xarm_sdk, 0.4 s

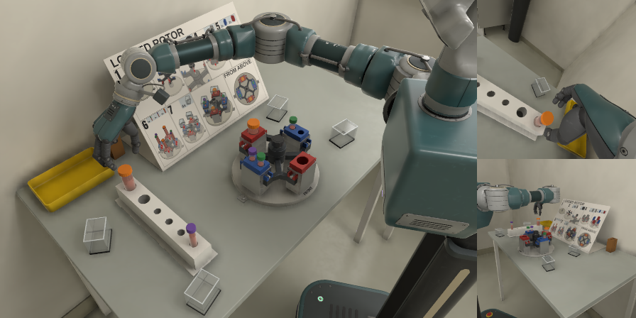R 686 -15 947, -2 1 -100, 51 86 0, 52, tips 15 13 125, 24 80 125, 6 80 126, -10 40 66, -21 39 59. Base. Camera 263 551 1583, 17 -69 -71, -97 -23 -1
arm.set_servo_cartesian([686.0, -14.8, 946.6, -179.8, -0.9, 149.0])
arm.set_gripper_position(464)
arm.move_thumb(15.3, 12.8, 124.7)
arm.move_index(24.0, 80.1, 125.5)
arm.move_middle(6.0, 80.3, 125.6)
arm.move_ring(-9.7, 40.2, 65.7)
arm.move_little(-21.4, 39.3, 59.4)
base.move(0.0, 0.0, 0.0)

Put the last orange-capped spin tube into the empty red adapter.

arm.set_servo_cartesian([693.0, -13.5, 933.2, -179.8, -0.5, 148.5])
arm.set_gripper_position(461)
arm.move_thumb(15.4, 13.4, 124.7)
arm.move_index(24.0, 80.2, 125.4)
arm.move_middle(6.0, 79.7, 125.6)
arm.move_ring(-9.7, 40.0, 65.7)
arm.move_little(-20.8, 39.3, 58.9)
base.move(-0.1, -0.1, 0.0)
